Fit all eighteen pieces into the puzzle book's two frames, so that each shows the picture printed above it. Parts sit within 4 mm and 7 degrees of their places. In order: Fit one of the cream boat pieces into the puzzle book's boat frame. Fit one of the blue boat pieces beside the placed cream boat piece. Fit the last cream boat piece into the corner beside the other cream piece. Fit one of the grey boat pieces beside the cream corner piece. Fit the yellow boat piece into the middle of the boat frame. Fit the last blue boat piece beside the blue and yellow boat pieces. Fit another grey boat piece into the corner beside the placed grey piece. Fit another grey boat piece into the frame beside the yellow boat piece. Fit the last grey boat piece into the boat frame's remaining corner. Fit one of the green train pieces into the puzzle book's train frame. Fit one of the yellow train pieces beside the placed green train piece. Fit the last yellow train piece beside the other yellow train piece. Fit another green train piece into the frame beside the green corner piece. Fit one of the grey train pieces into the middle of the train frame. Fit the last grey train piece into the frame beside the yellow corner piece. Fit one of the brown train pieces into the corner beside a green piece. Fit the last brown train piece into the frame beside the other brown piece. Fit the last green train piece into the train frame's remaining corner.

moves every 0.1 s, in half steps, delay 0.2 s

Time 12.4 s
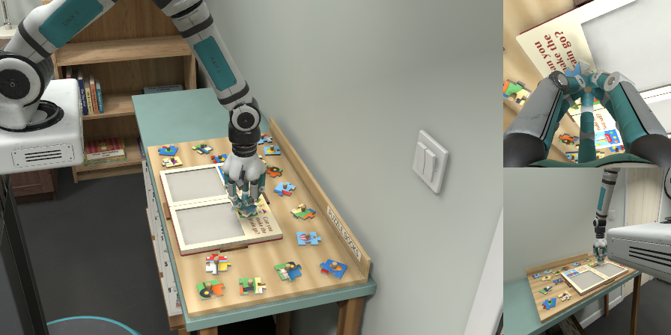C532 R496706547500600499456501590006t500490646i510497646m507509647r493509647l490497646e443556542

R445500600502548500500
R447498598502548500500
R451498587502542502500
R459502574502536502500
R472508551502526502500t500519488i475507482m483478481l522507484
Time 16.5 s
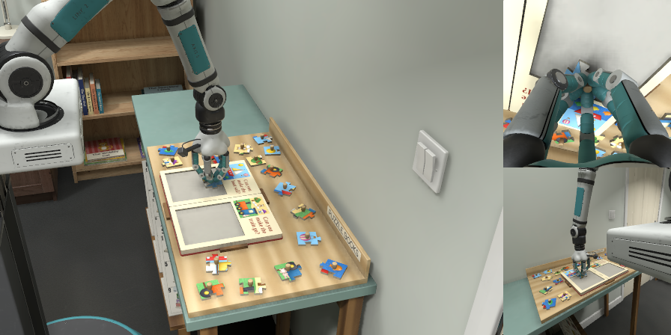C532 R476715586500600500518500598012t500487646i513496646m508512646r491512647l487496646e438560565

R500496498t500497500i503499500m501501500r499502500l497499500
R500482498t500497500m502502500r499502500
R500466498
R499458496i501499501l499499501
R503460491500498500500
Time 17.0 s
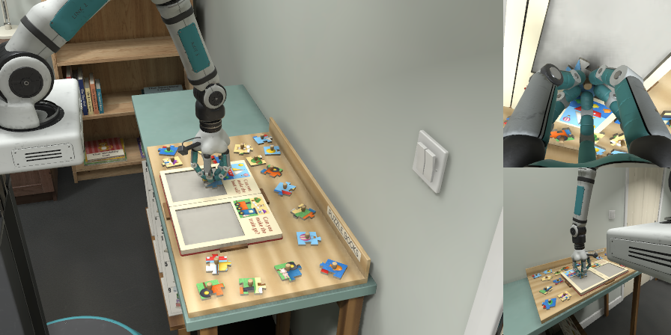C532 R476712586500600500518500598020t500482646i517495646m511515646r489515647l483495646e436557564

R519474479500488500500
R535490464500478500500
R556500446500466500500
R574500429500456500500
R582498420500450500500
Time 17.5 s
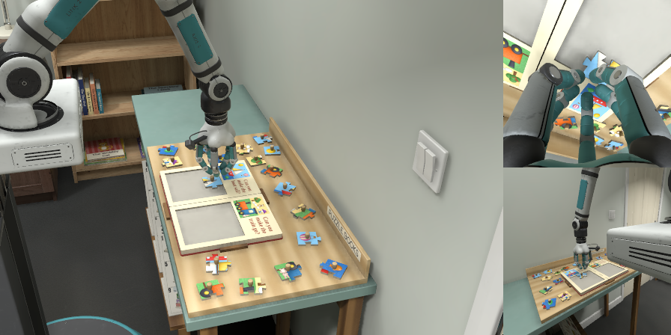C532 R484706578500600500502500600021t500482646i518494647m511516647r489515647l482494647e437555558

R583498415500448500500
R585498415500446498500
R585498415500446498500
R587498415498446498500
R587498415498446498500
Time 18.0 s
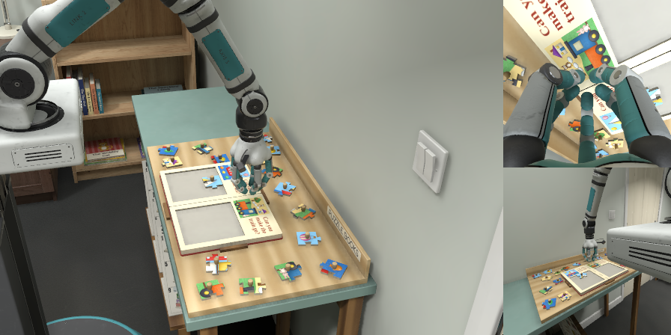C532 R507706555500600501454499589021t500482646i517494647m511516647r489515647l482494647e447562544

R585498415500446498500
R584498417500448498500
R577498425500452498500
R565498437500458498500
R546498456500472498500
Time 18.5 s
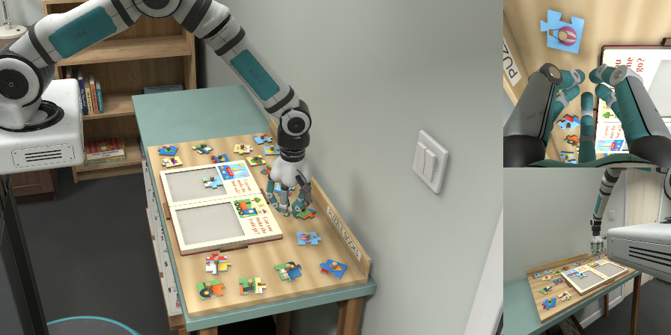C532 R531706532500600500417499555021t500482646i517494647m511516647r489515647l482494647e456574532

R526498473500484500500
R510498488498492500500
hold
R498498500500500498500
hold
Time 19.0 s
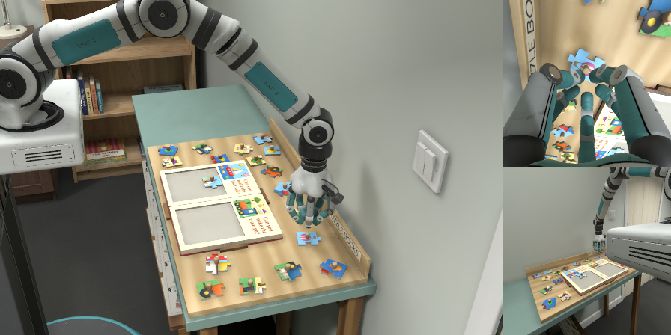C532 R538706526499600500409499542021t500482646i517494647m511516647r489515647l482494647e459580529

hold
hold
hold
R498498502
hold
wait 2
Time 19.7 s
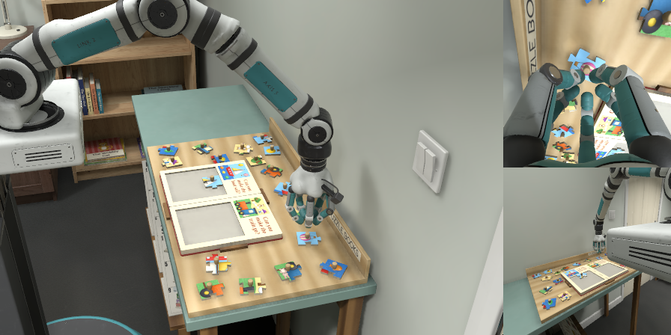C532 R538706526500600500409500542021t500482646i517494647m511516647r489515647l482494647e459579529

R498512498
R498526498
R500538500
R500540500
R498532498
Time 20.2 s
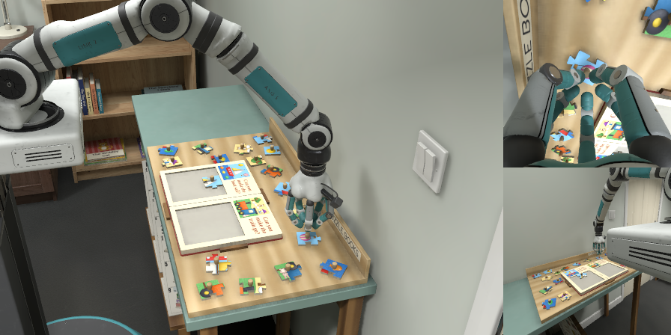C532 R538712526500600500409500542021t500482646i517494647m511516647r489515647l482494647e460583529

R498522498t500501501i498501500m499499500r501499500l502501500
R498512500t500504501i495502500m497496500r503496500l505502500
R498506500t500505500i495502500l505502500
Rt500506500i494502500m497496500r503496500l506502500
Rt500506500i494502500m497496500r503495500l506502500
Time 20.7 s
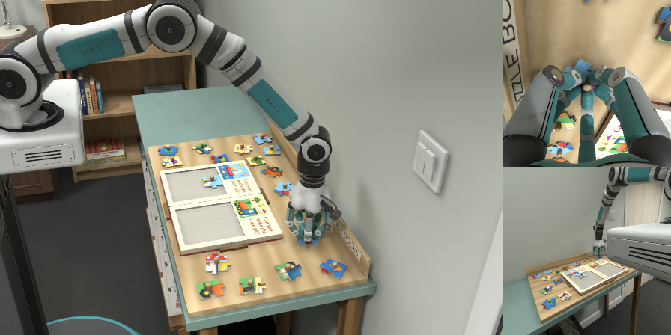C532 R538718526500600500409500542015t500485647i514495647m509513647r491513647l486496647e462587529

Rt500505500i494502500m497496500r503495500l506502500
Rt500501499i499500499r501499499l502500499
Rt500508495i488504492m494491493r507491493l512503492
R498496498t500515491i479507485m488484487r512483486l521506485
R498478498t500519488i473509480m485479481r516478481l527509480
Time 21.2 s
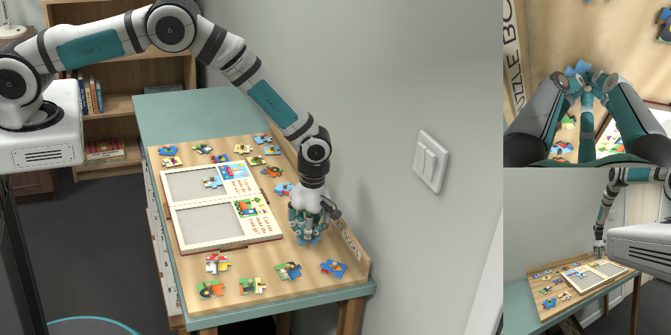C532 R538718526500600500409500542008t500489647i511496648m507510647r493510647l489496648e462587529

R498458500m485480482
R498448500l525508481
R494450503500504500500
R485468510500518500500
R475488518500532500500
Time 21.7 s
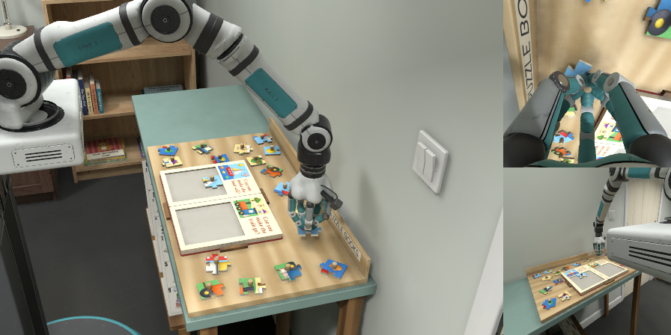C532 R538708526500600500410500543006t500490646i510497647m507509646r493509647l490497647e459580529

R462496528500550500500
R451498536500566500500
R444498544500576500500
R442498544500578502500
R442498544500580502500
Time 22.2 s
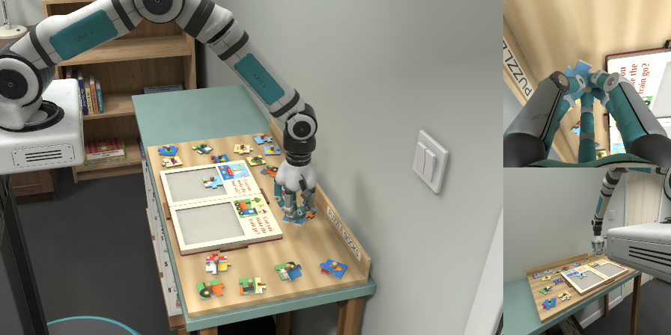C532 R527707535500600500443501582006t500490646i510497647m507509646r493509646l490497647e455571534

R442498544500580500500
R443498546500580500500
R442498544502580500500
R442498544502580500500
R440498544500580502500
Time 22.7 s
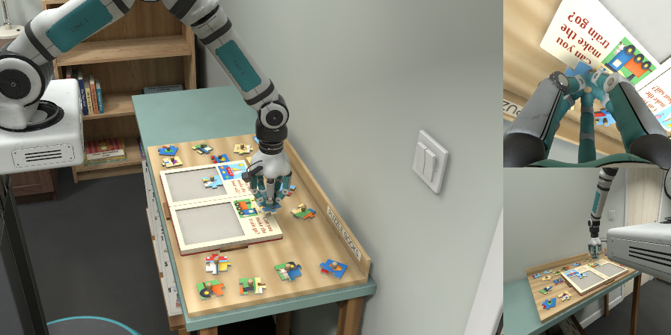C532 R512707547500600500516500599006t500490646i510497647m507509646r493509646l490497647e449563540

R442498544500580502500
R442498544500580500500
R442498542500580500500
R442498544502580500500
R442500544502580502500
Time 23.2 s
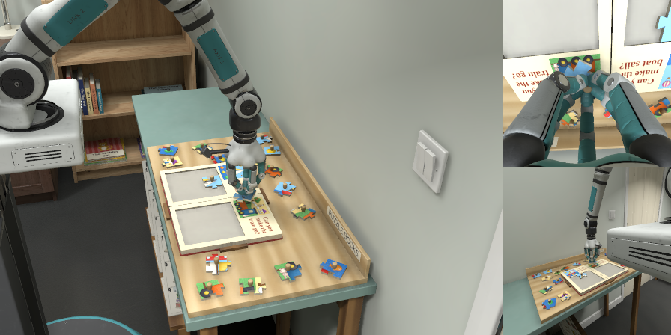C532 R496706560500600499580500559006t500490646i510497647m507509646r493509646l490497647e443557548

R444498542500578502500
R447500537500572500500
R455502532502562500500i474507481l525509482
R469506521502544500500
R482514513500526500500
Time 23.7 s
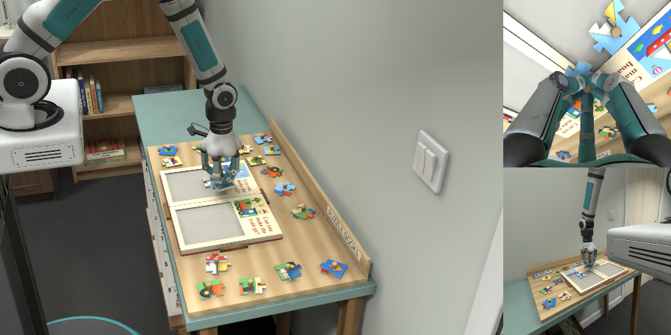C532 R481707572500600500600500494006t500490646i510497647m507509646r493509646l490497647e437554555

R490518504500512502500
R498518500
R500514498502500500500
R498510498
R497504496
